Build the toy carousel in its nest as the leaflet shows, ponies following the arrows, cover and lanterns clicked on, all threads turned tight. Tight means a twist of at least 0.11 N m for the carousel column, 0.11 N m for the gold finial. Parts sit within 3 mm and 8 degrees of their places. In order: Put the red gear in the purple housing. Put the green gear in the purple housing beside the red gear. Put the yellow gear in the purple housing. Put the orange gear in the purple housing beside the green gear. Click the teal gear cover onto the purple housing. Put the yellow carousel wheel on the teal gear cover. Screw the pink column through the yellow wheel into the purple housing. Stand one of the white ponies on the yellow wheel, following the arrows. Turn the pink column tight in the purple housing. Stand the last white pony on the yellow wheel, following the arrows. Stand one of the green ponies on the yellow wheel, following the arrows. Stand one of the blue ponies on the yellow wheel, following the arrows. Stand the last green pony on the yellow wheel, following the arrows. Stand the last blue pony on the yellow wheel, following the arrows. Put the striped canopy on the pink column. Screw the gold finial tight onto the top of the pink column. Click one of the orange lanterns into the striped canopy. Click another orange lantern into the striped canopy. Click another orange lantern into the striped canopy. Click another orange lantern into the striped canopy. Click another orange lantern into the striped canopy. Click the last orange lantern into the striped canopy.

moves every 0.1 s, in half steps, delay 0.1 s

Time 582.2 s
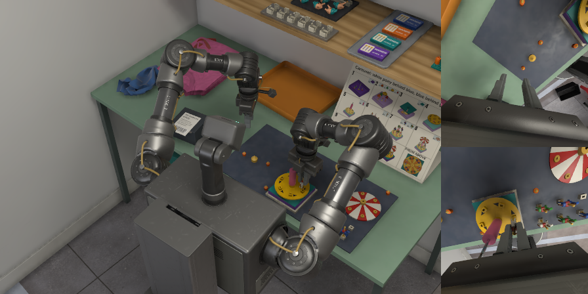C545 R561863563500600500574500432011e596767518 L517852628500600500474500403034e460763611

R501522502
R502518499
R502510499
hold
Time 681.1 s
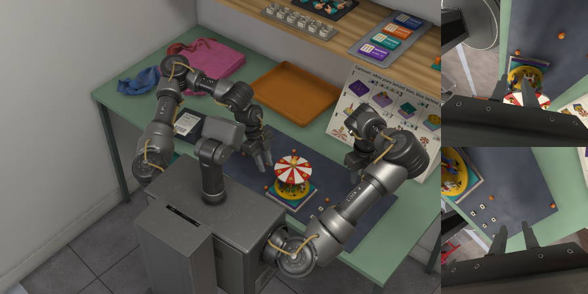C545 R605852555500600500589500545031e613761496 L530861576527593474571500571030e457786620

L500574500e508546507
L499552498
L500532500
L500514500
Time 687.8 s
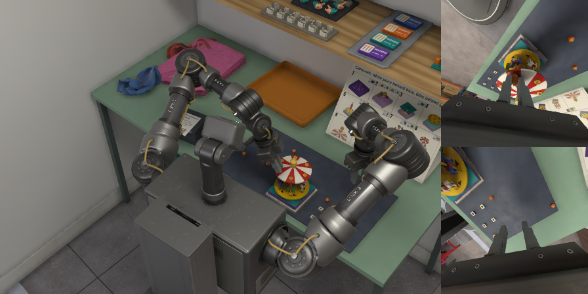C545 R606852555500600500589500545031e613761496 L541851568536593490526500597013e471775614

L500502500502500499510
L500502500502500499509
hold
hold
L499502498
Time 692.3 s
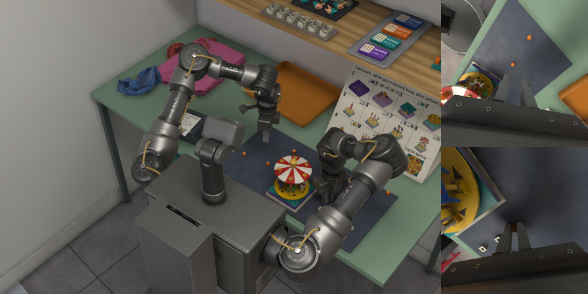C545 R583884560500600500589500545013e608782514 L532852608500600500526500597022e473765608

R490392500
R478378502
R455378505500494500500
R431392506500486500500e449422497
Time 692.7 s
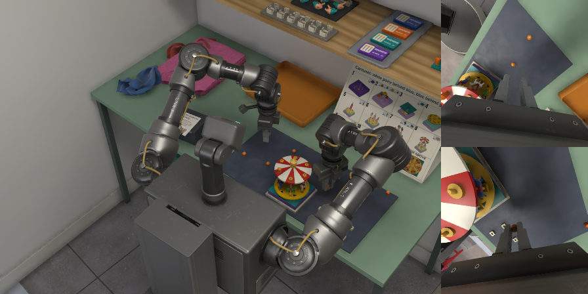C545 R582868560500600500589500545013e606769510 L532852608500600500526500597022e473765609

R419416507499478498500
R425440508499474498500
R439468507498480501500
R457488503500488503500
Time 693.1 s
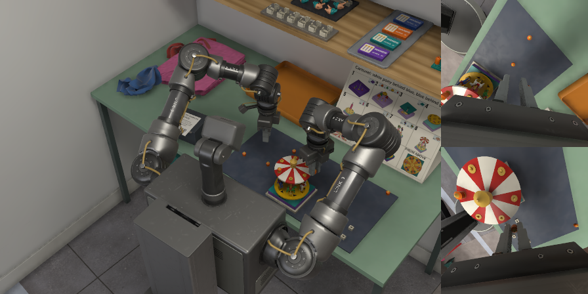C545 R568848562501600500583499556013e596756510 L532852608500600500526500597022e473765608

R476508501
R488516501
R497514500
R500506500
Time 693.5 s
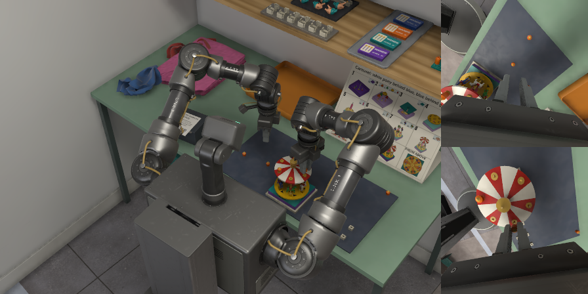C545 R562848562500600500580500560013e594756513 L532852608500600500526500597022e473765609

hold
hold
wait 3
R500506500
R498512501
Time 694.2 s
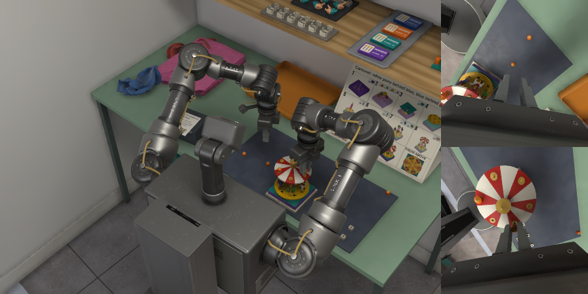C545 R562849562500600500580500560013e594757513 L532852608500600500526500597022e473765609

R498520501
R500522500
R500520500
R500516500
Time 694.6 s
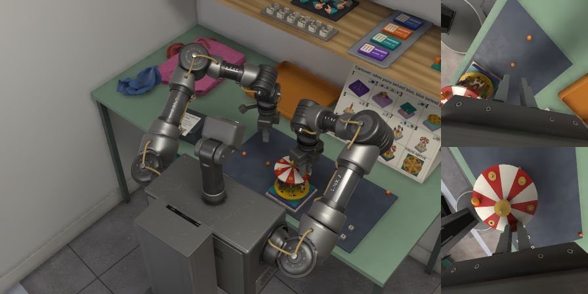C545 R562852563500600500580500560013e594759514 L532852608500600500526500597022e473765609

R500512500
hold
R500504500
R500498500
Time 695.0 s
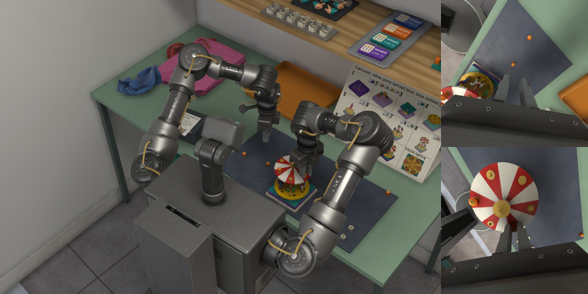C545 R562853562500600500580500560013e595760514 L532852607500600500526500597022e473765609

R500494500
R500490500
hold
hold
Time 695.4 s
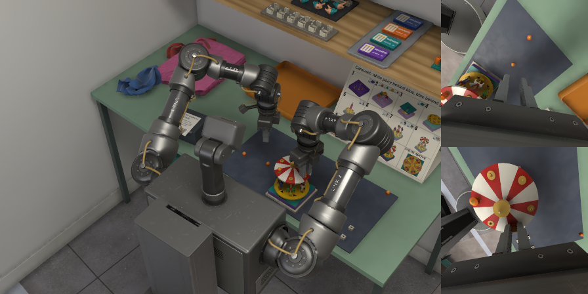C545 R562852562500600500580500560013e594759514 L532852608500600500526500597022e473765609

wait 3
R500500500
R500502500500500500510
R500502500500500500509
hold
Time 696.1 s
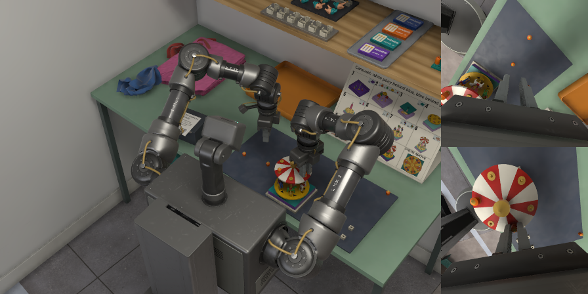C545 R562852563500600500580500560013e594759514 L532852608500600500526500597022e473765608

hold
hold
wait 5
R499490498 L500508500
R502476499 L502522499500500500508
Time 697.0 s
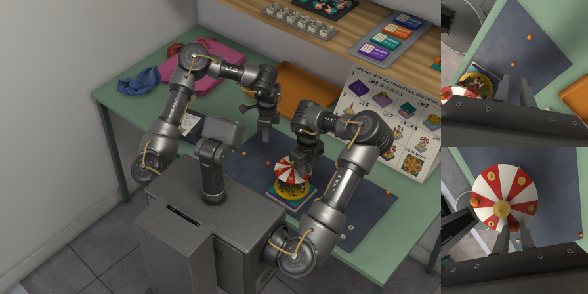C545 R562852563500600500580500560022e594759514 L532852608500600500526500597022e473765609

R510456500 L500544497
R524448501500500500508 L502564496
R548466503 L503580495
R572496504 L506586495
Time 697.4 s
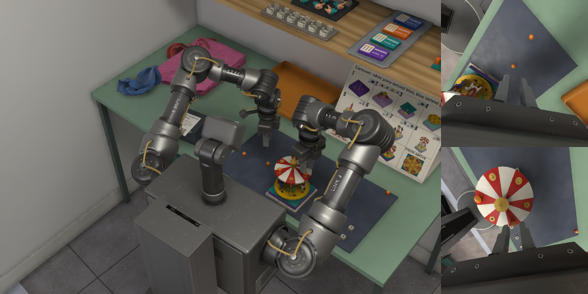C545 R564845563500600500580500560022e594755511 L532860607500600500526500597022e474770610

R599530506 L506578495e522548508
R615550507500498500500 L505564496e517536505
R623562505500494500500 L505542496
R625564504502492499500 L500528497
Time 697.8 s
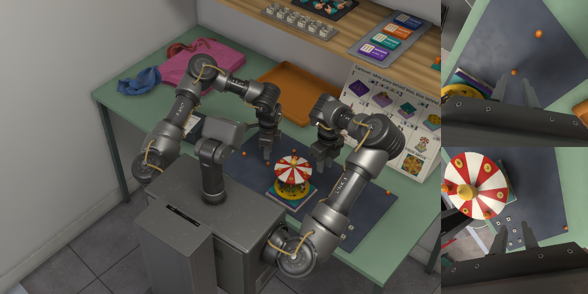C545 R581848564499600500580501560030e601758508 L534875606500600500526500597030e478779612

R625564506502492499500
R623564508502490499500
R626566508502488499500e538572503
R623564508502488499500e538584506
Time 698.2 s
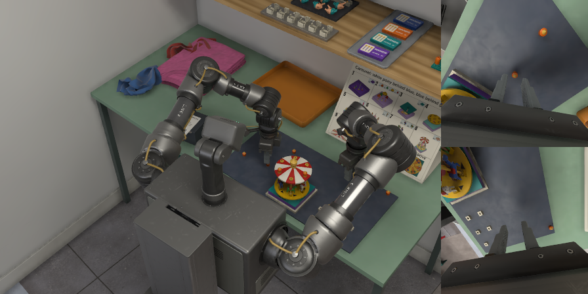C545 R605861565499600500576501565030e609768506 L534878606500600500526500597030e479782613

R616562505500490500500e526582510
R603554505500490497500e512570516
R583544506500492497500e504560518 L500500500
R565532505500494497500e498548520
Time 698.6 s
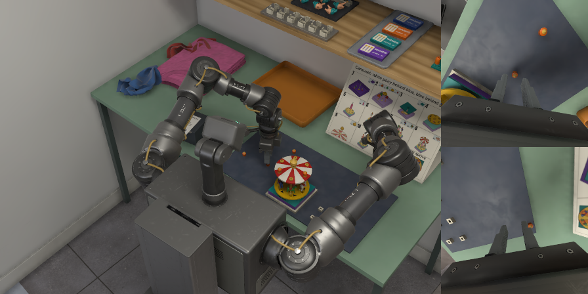C545 R628873566499600500571501570030e614783508 L534878606500600500526500597030e479782613

R545524503500496500500
R528514503
R512506503502498499500
hold
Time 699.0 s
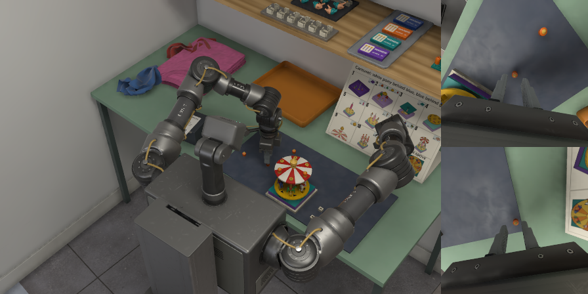C545 R638878567499600500569501573030e613790512 L534878606500600500526500597030e479782613

hold
hold
hold
L500508500
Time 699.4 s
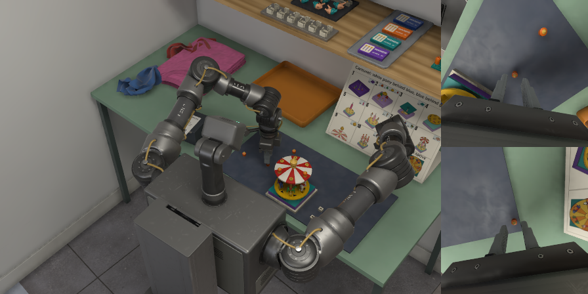C545 R638878567500600500568500573030e613790512 L534878606500600500526500597030e479782613

L498518501
L497530500
L500538500
L499534498
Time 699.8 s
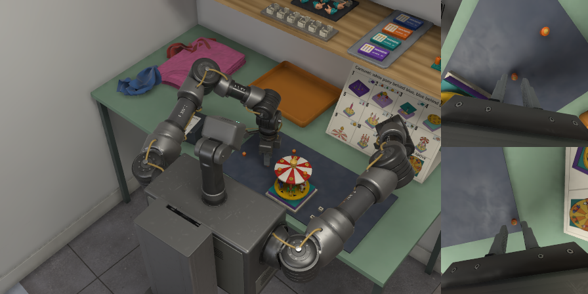C545 R638878567500600500568500573030e613790511 L534882606500600500526500597030e479784613

L500522500
L500510500
hold
hold
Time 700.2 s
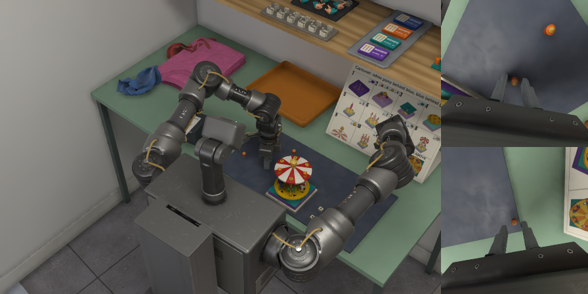C545 R638878567500600500568500573030e613790511 L534886606500600500526500597030e480787614

L500500500500500500470
hold
hold
hold
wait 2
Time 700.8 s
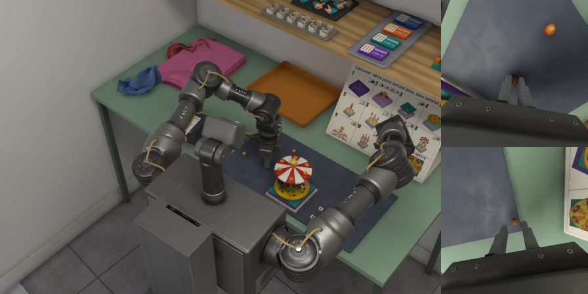C545 R638878567500600500568500573030e613790511 L534886606500600500526500597013e480787613

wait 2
L500488500
L499470498
L501442494
L504418486
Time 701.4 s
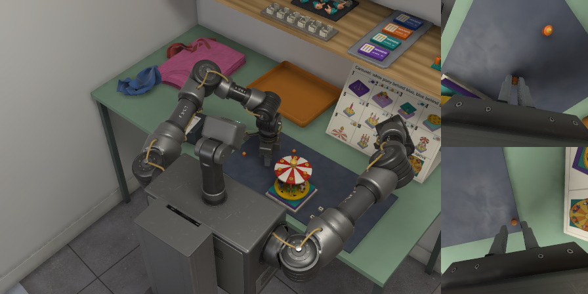C545 R638878567500600500568500573030e613790512 L534883606500600500526500597013e480786613

L512394470500502500500e499424476
L519382450500508500500
L527386428501522502500
L533398416500538503500
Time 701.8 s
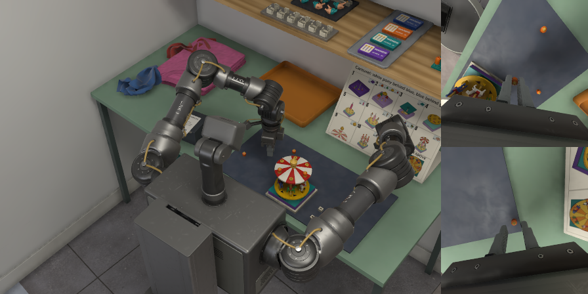C545 R638878567500600500568500573030e613791512 L536863599501600500529500596013e479773610

L531420417500546503500
L527436428498544501500
L521462446500528500500
L516482459499514498500
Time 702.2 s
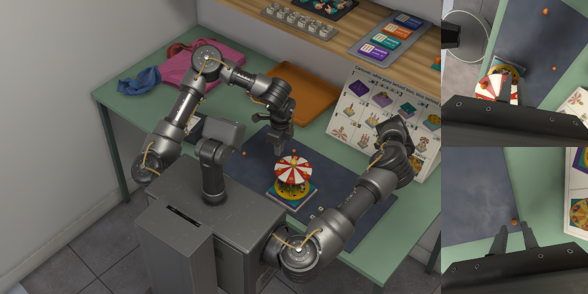C545 R638878567500600500568500573030e613790512 L542847584500600500554500584013e484761601

L509506475
L504516489e509504498
L500516497
L500506500
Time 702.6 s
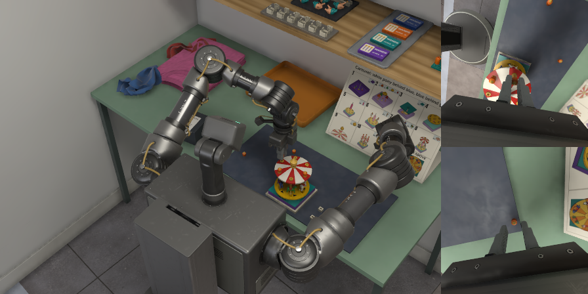C545 R638878567500600500568500573030e613790512 L544848580500600500557500582013e487760598

hold
hold
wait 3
L500506500
L502514499
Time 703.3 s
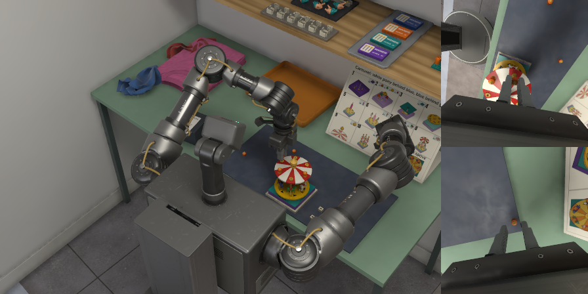C545 R638878567500600500568500573030e613790512 L544849580500600500557500582013e487760598

L502520499
L499520498
L499520498
L500518500
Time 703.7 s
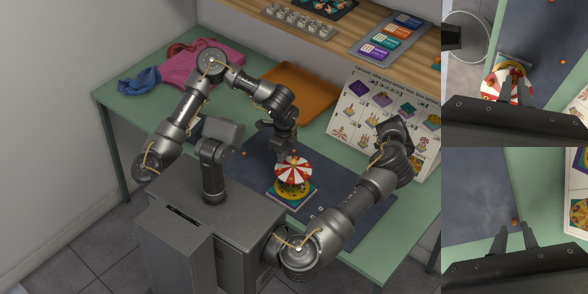C545 R638878567500600500568500573030e613790511 L544852580500600500557500582013e488762599

L500512500
hold
L500504500
L500500500
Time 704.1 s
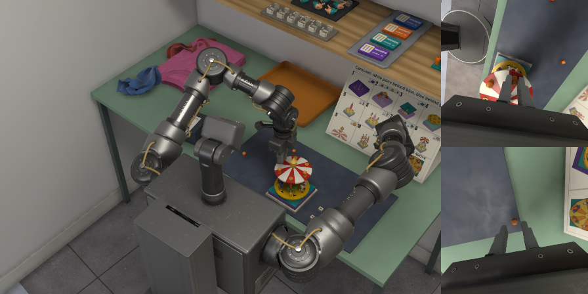C545 R638878567500600500568500573030e613790512 L544853580501600500557499582013e488763599

L500494500
L500492500
L500492500
hold
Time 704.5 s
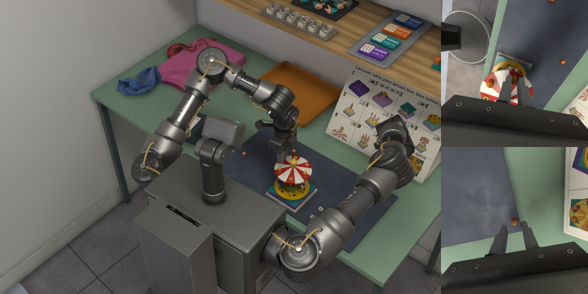C545 R638878567500600500568500573030e613790511 L544852580500600500557500582013e488763599

hold
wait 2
L499500498
L499502498500500500510
L500502500500500500509
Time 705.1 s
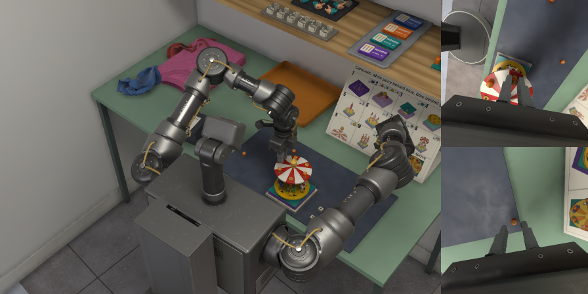C545 R638878567500600500568500573030e613790511 L544852580500600500557500582013e488762599

L500502500
hold
hold
hold
hold
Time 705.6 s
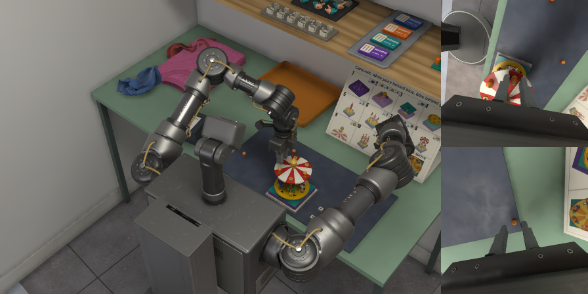C545 R638878567500600500568500573030e613790512 L544852580500600500557500582022e488763599

hold
R500508500 L500488500
R499518498 L501474502
R499530498 L505456509
R499536498e502534503 L508452519
R500532500 L515476542
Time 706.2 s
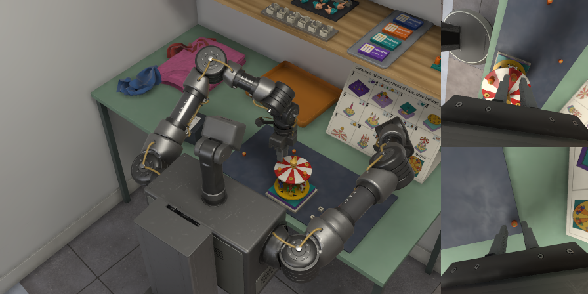C545 R638881567500600500568500573030e614792512 L544848580500600500557500582022e487760598

R500524500 L523510561500500500508
R500512500 L530550583e522536508
L537572596e532552508
L539586604e539564508
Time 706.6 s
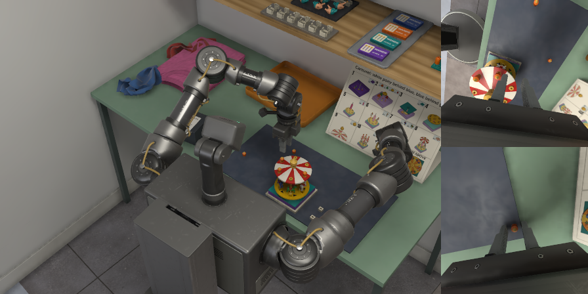C545 R638886567500600500568500573030e614797512 L548848591500600500557500582030e489761598

L539586604
L538582600
L533578591
L528570567
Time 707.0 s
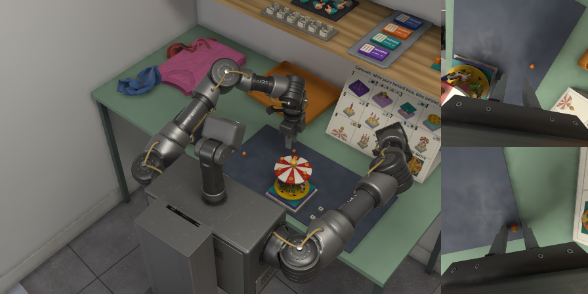C545 R638886566500600500568500573030e614797512 L556864611500600499557501582030e497775599

L517562548e532568495
L510546525
L503532510
L501516502
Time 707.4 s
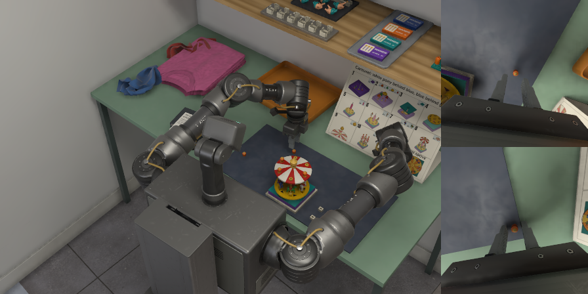C545 R638886566500600500568500573030e614797512 L559876621500600500557501582030e504788598

hold
hold
R500500500500500500470
hold
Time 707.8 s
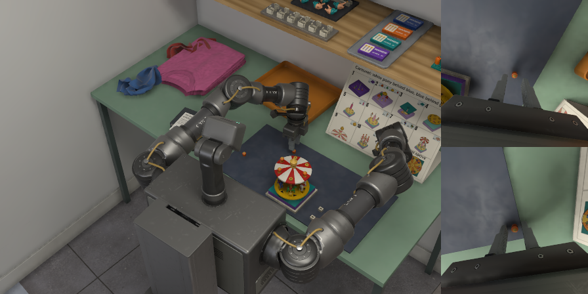C545 R638886566500600500568500573030e614797512 L560878622500600500557500582030e504789598

hold
hold
hold
hold
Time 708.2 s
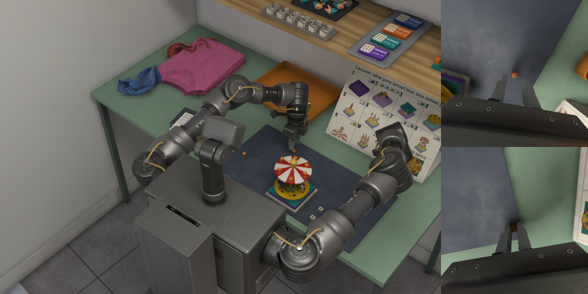C545 R638886567500600500568500573013e614797512 L560878622500600500557500582030e504789598

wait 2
L500508500
L500516500
L500530500
L500536500
L500532500
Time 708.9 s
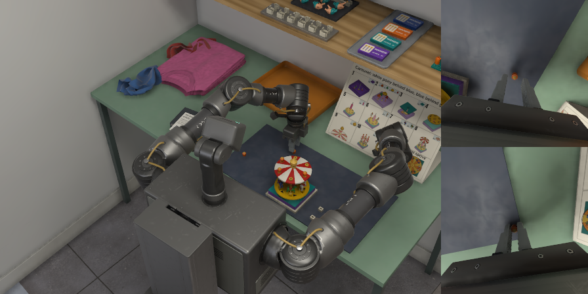C545 R638886567500600500568500573013e614797512 L560881622500600500557500582030e504791598

L500522500
L500510500
hold
hold
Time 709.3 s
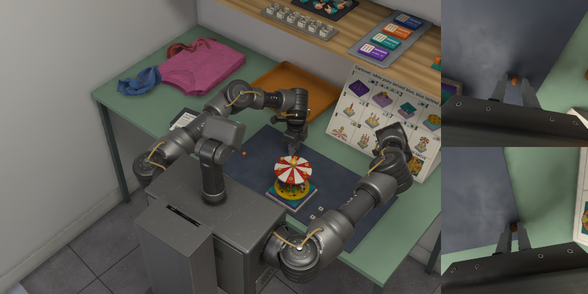C545 R638886567500600500568500573013e614797512 L560886622500600500557500582030e505795598

L500500500500500500470
hold
hold
hold
hold
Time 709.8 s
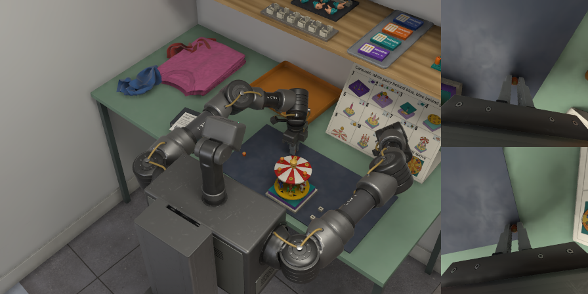C545 R638886567500600500568500573013e614797512 L560886622500600500557500582013e505795598

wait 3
L499490498
L498476494
L498456481500506500500
L496440462500514500500
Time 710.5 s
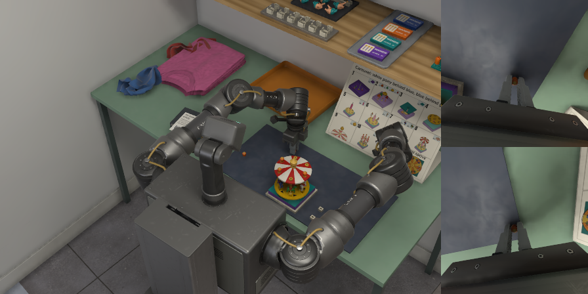C545 R638886567500600500568500573013e614797512 L560885621500600500557500582013e505793598

L493424439500534500500
L491414421498554501500
L490406409498578501500
L490406403498594501500
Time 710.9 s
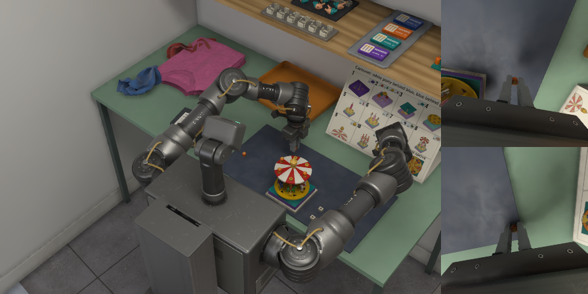C545 R638886567500600500568500573013e614797512 L559871611500600501573499569013e500781599

L491410408498598501500
L490418416498590501500
L493430429498572501500
L494444441500550500500
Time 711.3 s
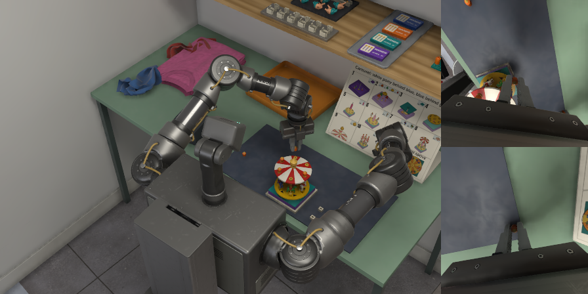C545 R638886566500600500568500573013e614797512 L557854594500600500599500515013e497764593

L495468455500526500500
L497488467
L498508481
L499516493
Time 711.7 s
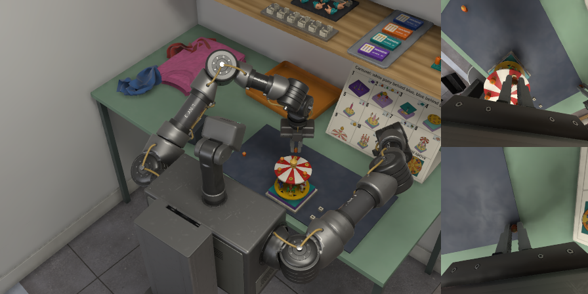C545 R638886566500600500568500573013e614797512 L556846584500600501600500491013e495757589

hold
hold
L500500500
hold
